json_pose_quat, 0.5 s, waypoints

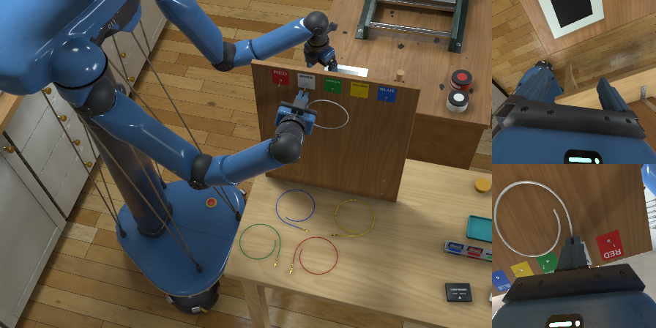R 554 11 501, -10 95 -30, -98 -5 17, 4. L 505 385 181, 8 2 -100, 88 -47 6, 94. Camera 873 -980 1783, -26 49 -83, 94 33 -9
{"right": {"position": [0.554, 0.011, 0.501], "rotation": [0.352, -0.549, 0.593, 0.473], "gripper": 0.004}, "left": {"position": [0.505, 0.385, 0.181], "rotation": [0.009, 0.855, 0.517, 0.039], "gripper": 0.094}}

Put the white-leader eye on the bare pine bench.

{"right": {"position": [0.556, -0.023, 0.504], "rotation": [0.355, -0.550, 0.591, 0.471], "gripper": 0.000}}
